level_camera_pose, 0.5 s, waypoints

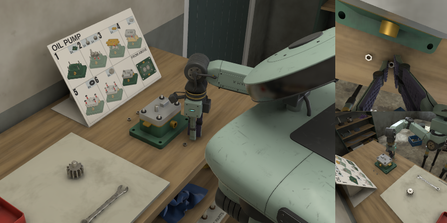R 93 829 1061, 0 100 0, 29 0 96, 11. Base. Camera 848, 1 57 82, 100 -1 0
R523707515500600500529500596011 B500500500

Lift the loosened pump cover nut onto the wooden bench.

R523707515500600500529500596022
